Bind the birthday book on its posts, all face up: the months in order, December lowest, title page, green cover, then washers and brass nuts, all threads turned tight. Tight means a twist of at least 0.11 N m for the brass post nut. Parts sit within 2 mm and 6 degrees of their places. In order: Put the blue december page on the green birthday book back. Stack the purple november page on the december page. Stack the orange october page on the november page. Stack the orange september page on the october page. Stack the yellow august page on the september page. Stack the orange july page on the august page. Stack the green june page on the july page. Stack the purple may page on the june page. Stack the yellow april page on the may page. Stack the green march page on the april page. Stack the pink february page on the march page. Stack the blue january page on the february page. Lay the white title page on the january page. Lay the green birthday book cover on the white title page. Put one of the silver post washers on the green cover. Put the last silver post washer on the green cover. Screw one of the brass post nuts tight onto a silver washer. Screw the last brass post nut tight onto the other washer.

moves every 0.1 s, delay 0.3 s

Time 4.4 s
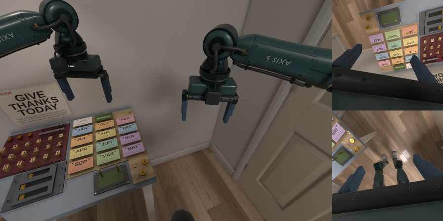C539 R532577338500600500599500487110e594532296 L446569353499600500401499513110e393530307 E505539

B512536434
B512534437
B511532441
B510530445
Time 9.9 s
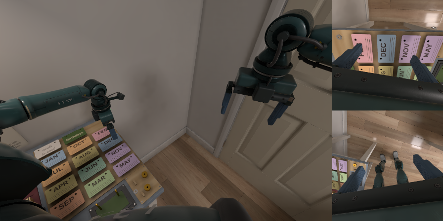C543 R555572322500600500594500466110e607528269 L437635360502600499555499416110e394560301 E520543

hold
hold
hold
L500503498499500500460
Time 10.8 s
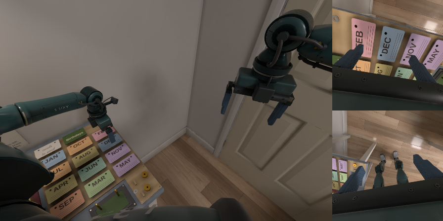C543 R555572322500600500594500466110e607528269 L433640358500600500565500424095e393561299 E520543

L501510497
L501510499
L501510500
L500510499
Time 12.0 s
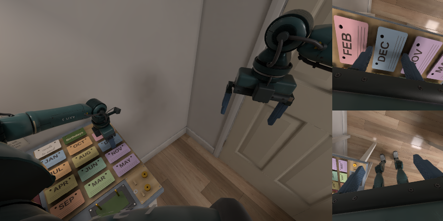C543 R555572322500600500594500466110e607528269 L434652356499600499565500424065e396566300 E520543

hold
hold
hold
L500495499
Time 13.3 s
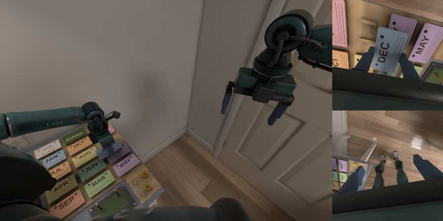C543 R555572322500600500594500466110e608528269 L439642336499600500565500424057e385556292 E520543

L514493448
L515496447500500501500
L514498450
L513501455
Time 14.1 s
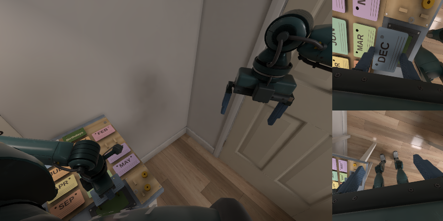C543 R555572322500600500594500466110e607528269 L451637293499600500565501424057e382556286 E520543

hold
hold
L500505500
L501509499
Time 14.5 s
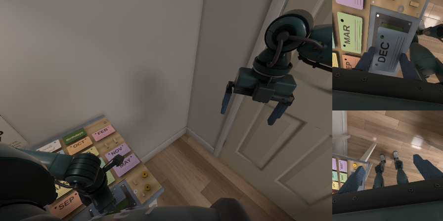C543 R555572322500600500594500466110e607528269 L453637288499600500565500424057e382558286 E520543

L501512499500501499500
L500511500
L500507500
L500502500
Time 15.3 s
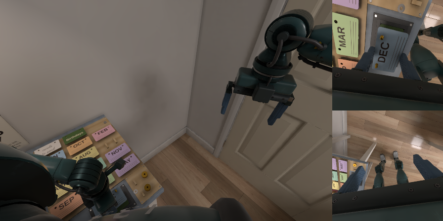C543 R555572322500600500594500466110e608528269 L453642288500600500565500424057e383560286 E520543

L500526500
L500520500
L500511500
hold
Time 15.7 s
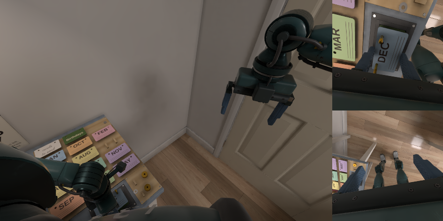C543 R555572322500600500594500466110e607528269 L453650288500600500565500424057e384564286 E520543

hold
L500501500500499500510
L500501500500499500509
L500500500
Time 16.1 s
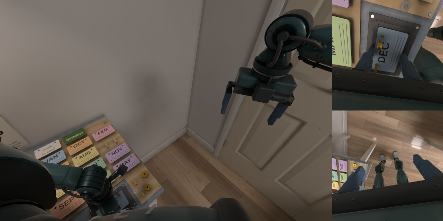C543 R555572322500600500594500466110e607528269 L453653288500600500565500424057e385566285 E520543

hold
L500498500
L500489500
L500477502
L499464510
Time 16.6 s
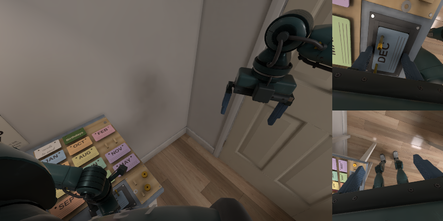C543 R555572322500600500594500466110e607528269 L453653288500600500565500424066e385565285 E520543

L498458521
L495470537
L493488550
L493501556
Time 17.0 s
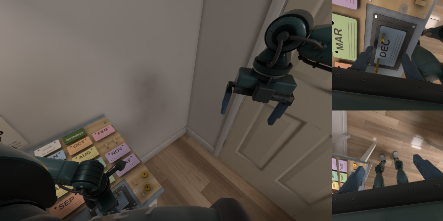C543 R555572322500600500594500466110e607528269 L453641291500600500565500424066e382558286 E520543

L493506557e510505513
L492510557
L493511556
L493511551
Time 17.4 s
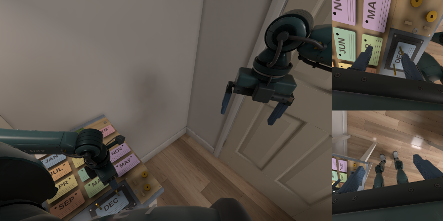C543 R555572322500600500594500466110e607528269 L450637312500600499565500424066e384556290 E520543

L494510544
L496508532
L497505521
L498502510
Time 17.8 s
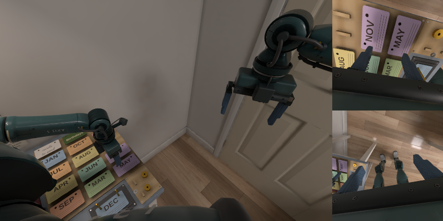C543 R555572322500600500594500466110e607527269 L447642334500600499565500424066e390561295 E520543

hold
hold
hold
L500510500
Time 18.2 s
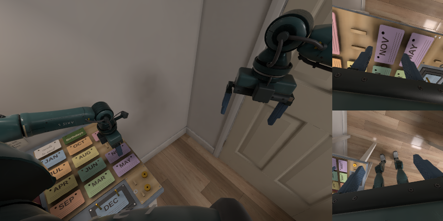C543 R555572322500600500594500466110e607528269 L446644342500600500565500424066e392563297 E520543

L500520500
L500521499
L500516499
L500509500
hold
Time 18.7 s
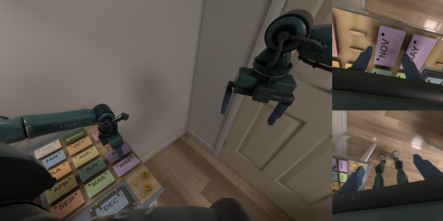C543 R555572322500600500594500466110e607528269 L446649342500600500565500424066e393566297 E520543

hold
hold
L500500500500500500483
hold
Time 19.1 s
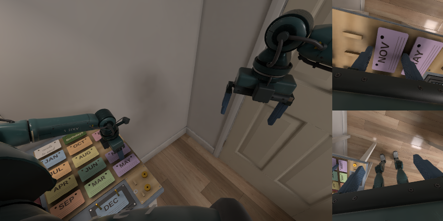C543 R555572322500600500594500466110e607528269 L446652342500600500565500424066e394567297 E520543

hold
hold
L500495499
L500486498
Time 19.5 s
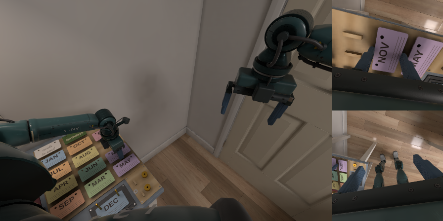C543 R555572322500600500594500466110e607528269 L446652342500600500565500424057e394567297 E520543

L502479488
L504479471
L505481457
L506483452
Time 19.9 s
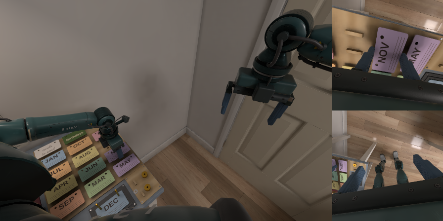C543 R555572322500600500594500466110e607528269 L446647340500600500565500424057e392564296 E520543

L507486450
L507489449
L507492449
L507495448
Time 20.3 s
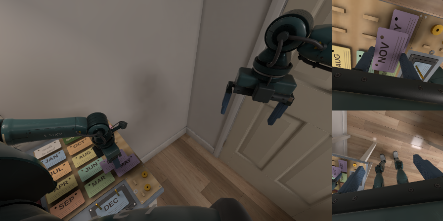C543 R555572322500600500594500466110e608528269 L449639320500600500565500424057e385558291 E520543

L507499451
L505502457
L504503467
L503502477
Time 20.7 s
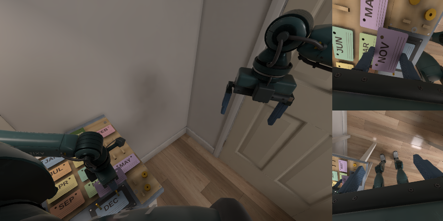C543 R555572322500600500594500466110e607528269 L452637299500600500565500424057e382556287 E520543

L502501488
hold
L500500499
hold
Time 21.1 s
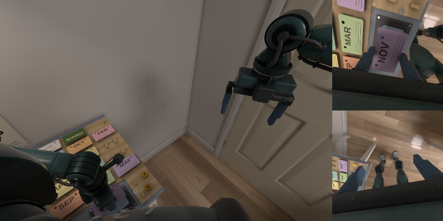C543 R555572322500600500594500466110e607528269 L453637288500600500565500424057e382557286 E520543

L500500500
L500503500
L500507500
L500510500
L500511500
L500509500
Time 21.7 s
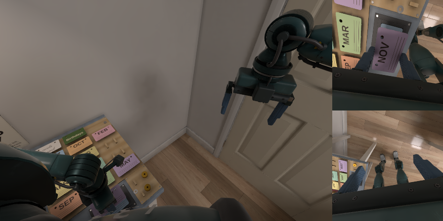C543 R555572322500600500594500466110e607528269 L453639288500600500565500424057e382558286 E520543

hold
L500501500
hold
hold
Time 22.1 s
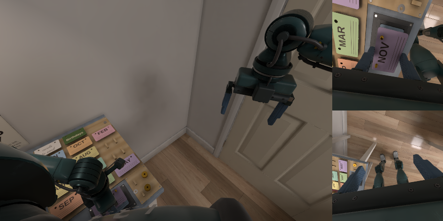C543 R555572322500600500594500466110e607528269 L453642288500600500565500424057e383560286 E520543

L500511500
L500522500
L500524500e507512502
L500519501
L500510501
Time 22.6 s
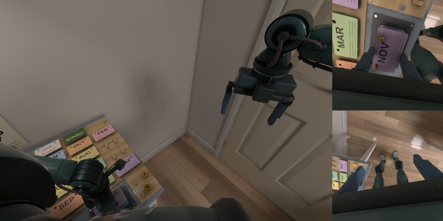C543 R555572322500600500594500466110e607528269 L453647288500600500565500424057e384563286 E520543

hold
L500501500
hold
L500501500500500500510
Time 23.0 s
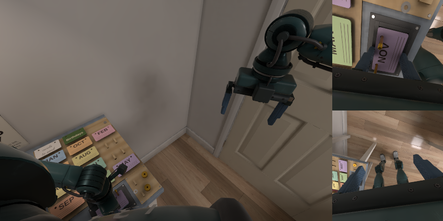C543 R555572322500600500594500466110e607528269 L453652288500600500565500424057e385565286 E520543

L500501500500500500508
hold
hold
L500498500
L500490500
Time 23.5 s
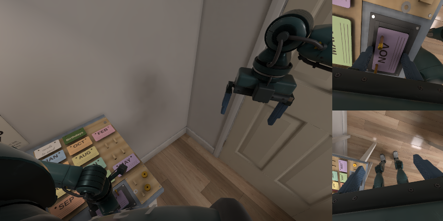C543 R555572322500600500594500466110e607528269 L453652288500600500565500424065e385565286 E520543

L499480501
L493469508
L486465517
L477475528
L470490535
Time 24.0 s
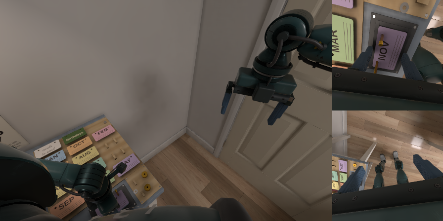C543 R555572322500600500594500466110e608528269 L453646288500600500565499424065e383560286 E520543

L466499540
L465502541
L465504540
L465504540
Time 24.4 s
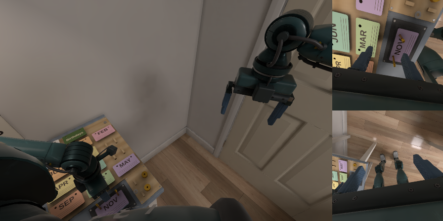C543 R555572322500600500594500466110e607528269 L442638301500600500565500424065e378545284 E520543

L466504540
L466504540
L466504540501500500500
L466504540
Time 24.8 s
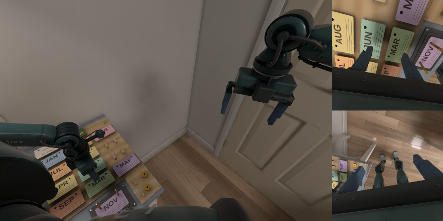C543 R555572322500600500594500466110e607528269 L427640318500600499565499424065e377542283 E520543

L466505539
L467505538
L470504535
L474503530
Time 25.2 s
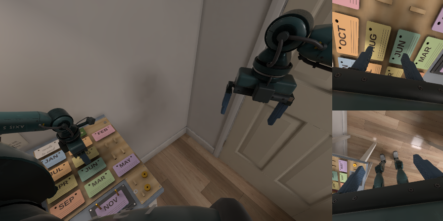C543 R555572322500600500594500466110e607528269 L413642335500600500565500424065e379545285 E520543

L482502520
L489501513
L494501507
L498501502
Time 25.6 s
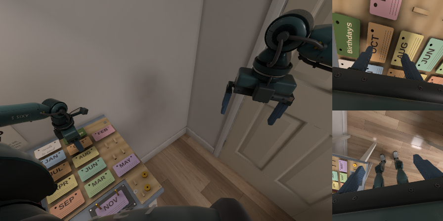C543 R555572322500600500594500466110e608528269 L401644349500600499565500424065e381551288 E520543

hold
hold
L500510499
L500519499
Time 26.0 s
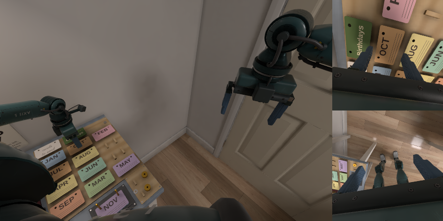C543 R555572322500600500594500466110e607528269 L399644352500600500565500424065e382551289 E520543

L500521500
L500516500
L500509500
hold
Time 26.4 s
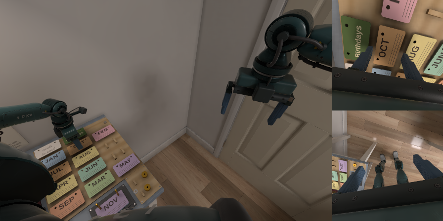C543 R555572322500600500594500466110e607528269 L399649351500600500565500424065e383555290 E520543

hold
hold
L500499500500501500484
hold
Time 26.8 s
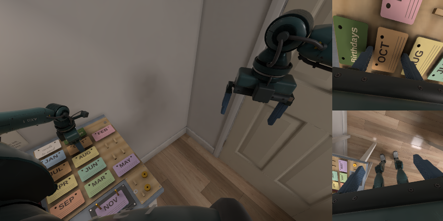C543 R555572322500600500594500466110e607528269 L399652351500600500565500424065e384556290 E520543

hold
hold
L501495499
L502486497
L510481488
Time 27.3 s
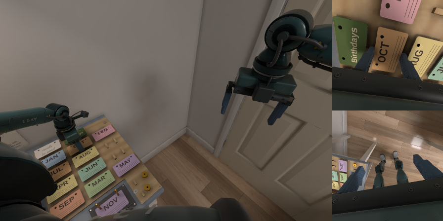C543 R555572322500600500594500466110e607528269 L399652351500600500564500423057e384556290 E520543

L523483474
L532488463
L536491458
L536492458
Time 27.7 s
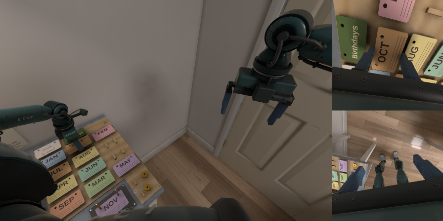C542 R553575326500600500594500465110e606530273 L401649352499600500564501423057e379553291 E520543

L536492458
L536492458
L536492458
L536492459
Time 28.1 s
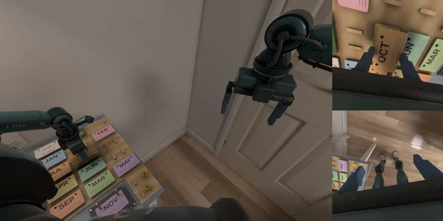C543 R555572322500600500594500466110e607528269 L417642330499600500564501423057e378543283 E520543

L536493458
L536495458
L537497458
L535499460
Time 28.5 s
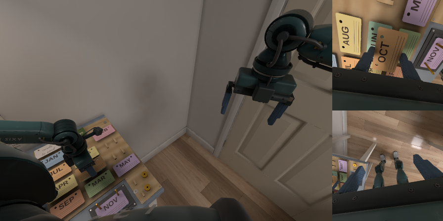C543 R555572322500600500594500466110e607528269 L432638313500600500564500423057e377542282 E520543

L531502464e509527509
L524503472
L516502481
L509501489
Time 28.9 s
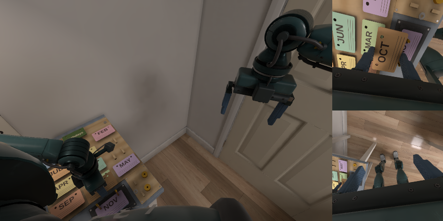C543 R555572322500600500594500466110e607528269 L447637295500600500565500424057e380552285 E520543

L504500496
hold
hold
L499505500
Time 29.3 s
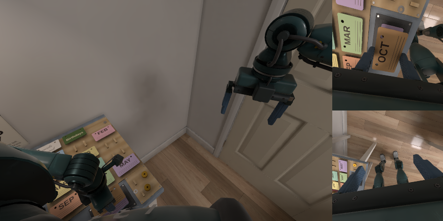C543 R555572322500600500594500466110e607527269 L453637288500600500565500424057e382557286 E520543

L499509500
L500511500
L500510500
L500506500
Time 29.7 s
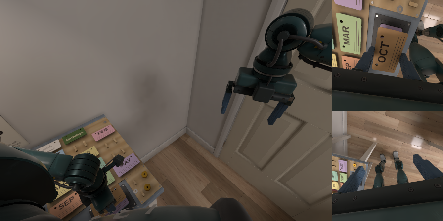C543 R555572322500600500594500466110e607527269 L453639288500600500565500424057e382558286 E520543

hold
hold
L500511500
L500521500
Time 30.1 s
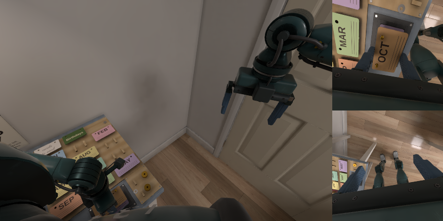C543 R555572322500600500594500466110e607527269 L453642288500600500565500424057e383559286 E520543

L500523499
L500517500
L500510500
hold
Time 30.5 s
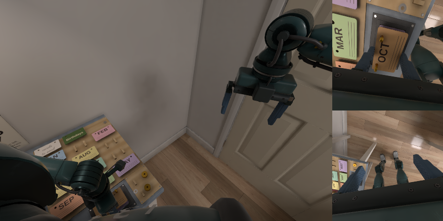C543 R555572322500600500594500466110e607527269 L453647288500600500565500424057e384563286 E520543

hold
L499501500500500501510
L499500500500500501508
L500500500
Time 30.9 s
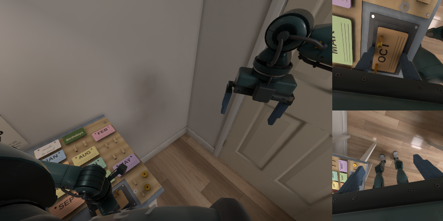C543 R555572322500600500594500466110e607527269 L453651288501600500565500424057e385564286 E520543

hold
L500498500
L500490500
L498480500
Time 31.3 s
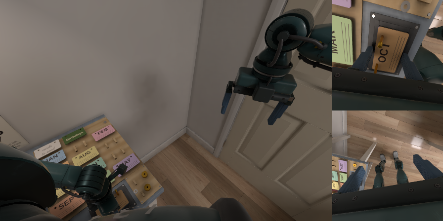C543 R555572322500600500594500466110e607527269 L453651288500600500565500424065e385565286 E520543

L489469500
L478464501
L463475501
L451491501
